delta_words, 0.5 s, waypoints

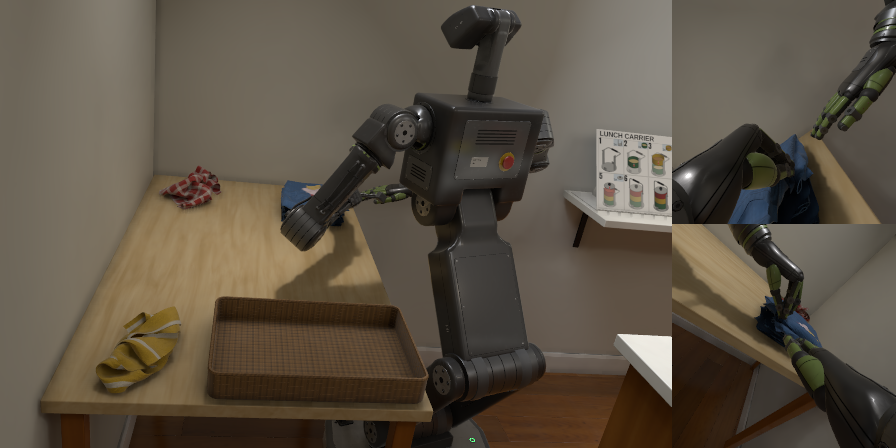R 260 696 1844, -27 96 7, -96 -27 4, 30, tips 55 104 75, 27 144 97, 4 153 102, -18 145 97, -40 123 85. L 108 642 1779, -3 79 61, 8 61 -79, 0, tips 16 -45 125, 22 -52 126, 4 -52 128, -13 -47 122, -28 -49 109. Base. Camera 722, 5 38 93, 99 -13 0

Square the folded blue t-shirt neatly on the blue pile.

R near 1 tipaway 0 close 1t502500500i500500500m500500500r500499500l500500500 L left 12 up 24 away 10t503467484i497521491m500515492r500499500l500499500 B500500500
